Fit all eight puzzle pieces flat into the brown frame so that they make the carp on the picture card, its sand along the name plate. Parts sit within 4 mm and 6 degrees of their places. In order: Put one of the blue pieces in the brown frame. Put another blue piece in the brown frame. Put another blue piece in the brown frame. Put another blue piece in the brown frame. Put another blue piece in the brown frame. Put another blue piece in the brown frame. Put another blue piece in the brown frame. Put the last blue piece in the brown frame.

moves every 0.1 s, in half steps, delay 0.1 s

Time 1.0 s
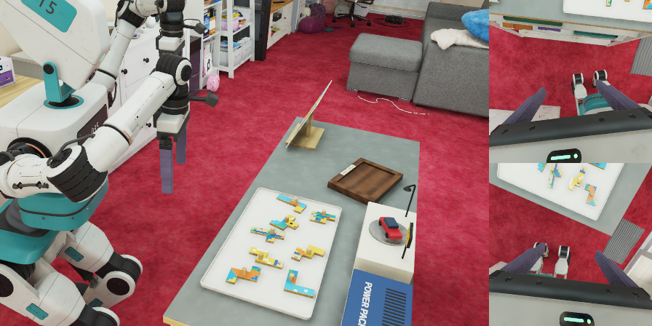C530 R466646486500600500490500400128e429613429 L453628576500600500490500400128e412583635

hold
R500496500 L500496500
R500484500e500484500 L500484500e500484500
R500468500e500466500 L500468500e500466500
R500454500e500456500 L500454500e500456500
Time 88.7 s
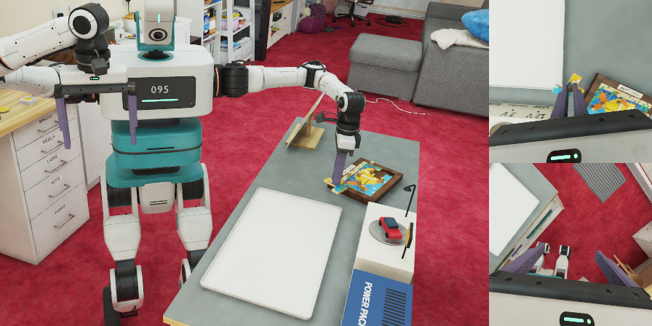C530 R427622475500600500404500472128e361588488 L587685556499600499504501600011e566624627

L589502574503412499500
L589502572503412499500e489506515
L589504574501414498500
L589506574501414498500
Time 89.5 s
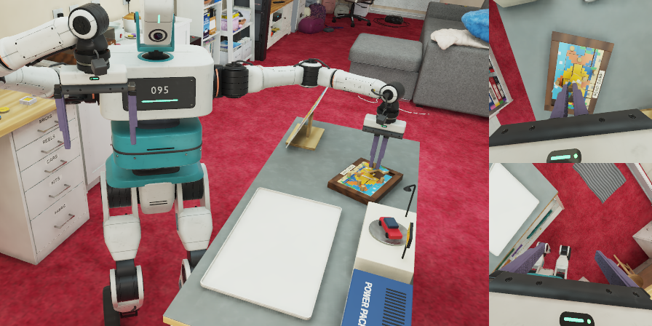C530 R427622475500600500404500472128e361588488 L626688589499600499404499528011e564624632

L544512534501458498500
L526520520503476499500
L514526508503490499500
L504530502
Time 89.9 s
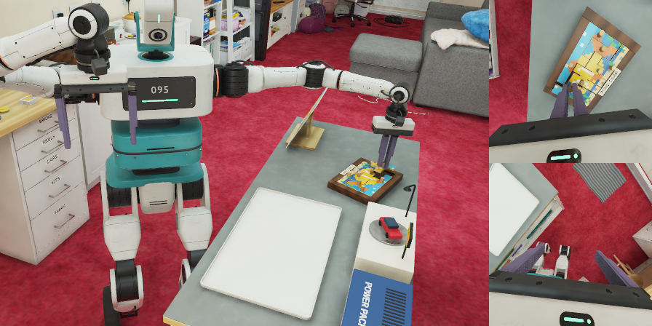C530 R427622475500600500404500472128e361588488 L634691595499600500400499500011e566624628

L501522498
L501510498
L500504500
hold
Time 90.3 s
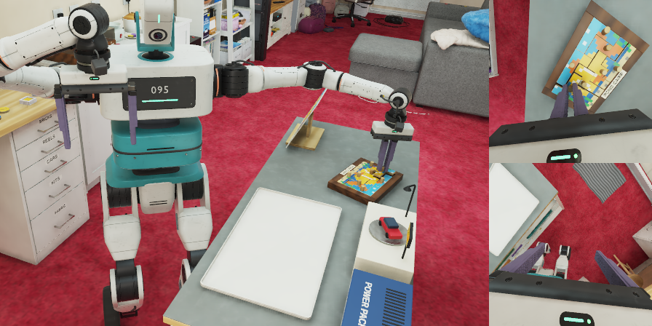C530 R427622475500600500404500472128e361588488 L634695595500600500400500500011e567624627

hold
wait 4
L501504498
L501508498
L501508498
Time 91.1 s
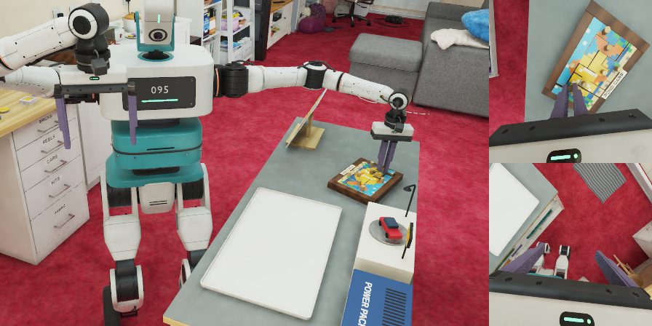C530 R427622475500600500404500472128e361588488 L634696595500600500400500500011e567624627

L498508499
L498508499
L500508500
L502506501
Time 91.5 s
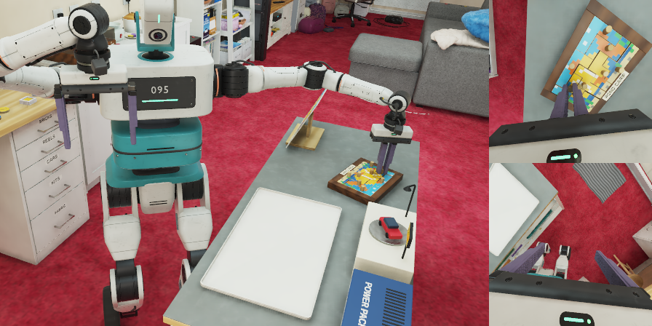C530 R427622475500600500404500472128e361588488 L634698595500600500400500500011e567624627

L500504500
hold
hold
L500504500498500499510
L500504500498500499509
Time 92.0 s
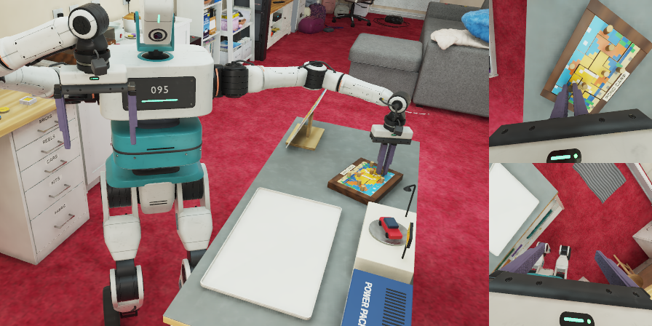C530 R427622475500600500404500472128e361588488 L634698595500600500400500500011e567624627

hold
hold
hold
hold
hold
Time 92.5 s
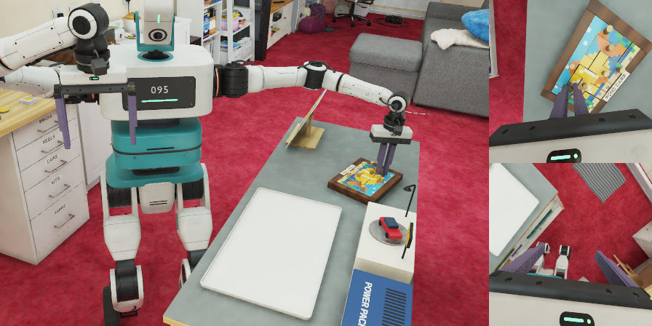C530 R427622475500600500404500472128e361588488 L634698595500600500400500500021e567624627

hold
L500486500
L502462501
L488446497500500500515
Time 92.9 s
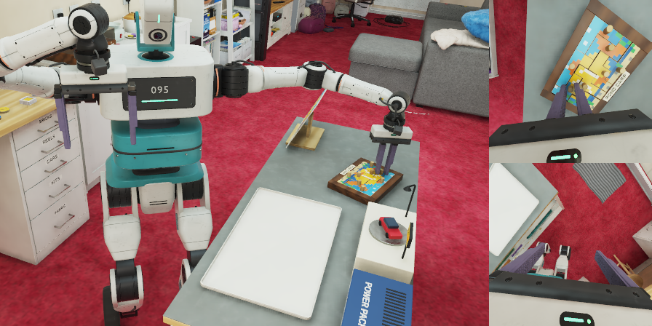C530 R427622475500600500404500472128e361588488 L634697595500600500400500500020e566624627

L465442490e489506521
L435446479502500501535e476512536
L400452465
L386460461500500500540
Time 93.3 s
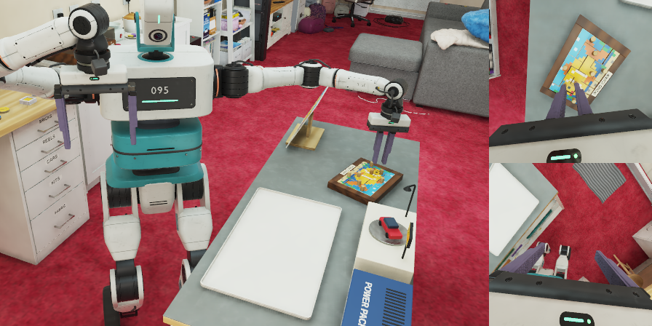C530 R427622475500600500404500472128e361588488 L627685593500600500400500500031e563625633

L399474467499500502523
L415484471
L419486471e483478521
L410486467500500504515e483472521
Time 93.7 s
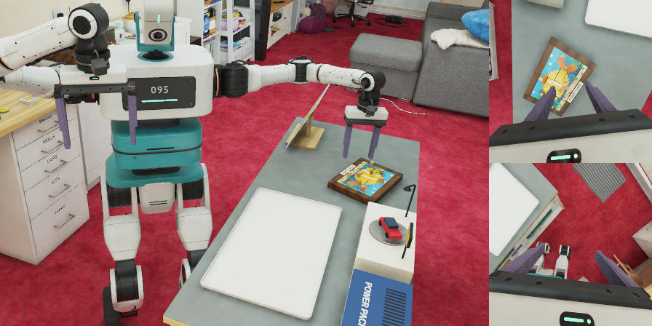C530 R427622475500600500404500472128e361588488 L605678585502600500400502500075e556625641

L391484461e483476519
Re497498501 L394486463e486474514
L420492473
L450496484
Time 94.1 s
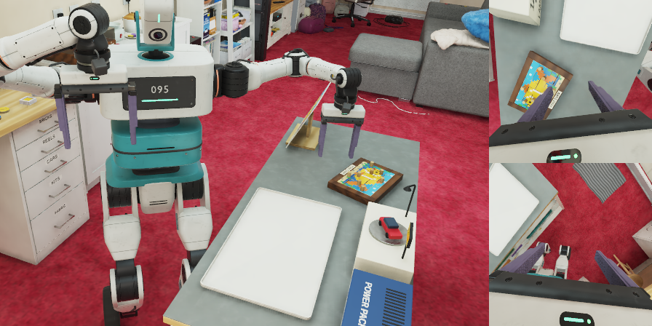C530 R427622475500600500404500472128e361587488 L584675578502600500400502500090e553619645

L476498490
L490500494
L497502497499500502500
hold
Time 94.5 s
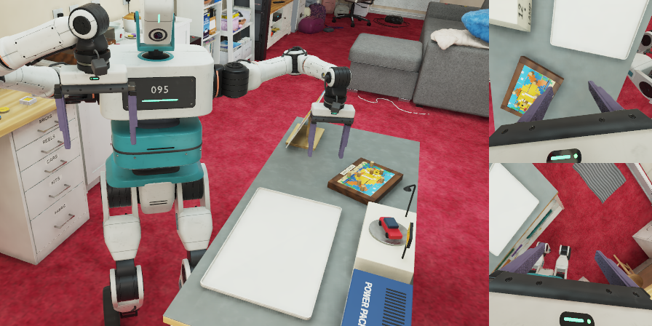C530 R427622475500600500404500472128e361587489 L577674576500600500400500500090e552618646

L500500500
hold
hold
hold
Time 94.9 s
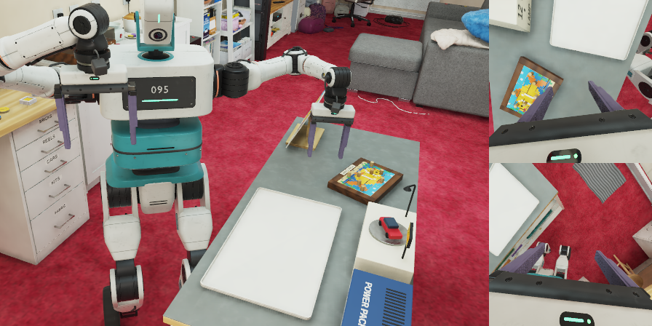C530 R427622475500600500404500472128e361587489 L577674576500600500400500500090e552618646

hold
hold
hold
hold
